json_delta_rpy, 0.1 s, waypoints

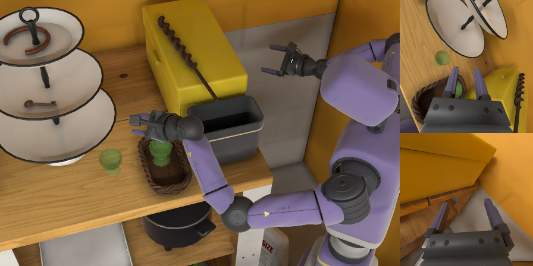R 427 -352 128, 98 -5 -18, 5 -84 54, 68. L 576 168 226, 89 -13 -44, 16 -81 56, 30. Camera 3 955 1200, 31 -62 -72, -89 -46 1

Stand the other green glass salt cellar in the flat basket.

{"right": {"position": {"x": 0.2, "y": -0.1, "z": -0.1}, "rotation": {"roll": 0.2, "pitch": -0.1, "yaw": 0.4}}, "left": {"position": {"x": 39.7, "y": 32.0, "z": 0.0}, "rotation": {"roll": 16.7, "pitch": 0.6, "yaw": 3.7}}}
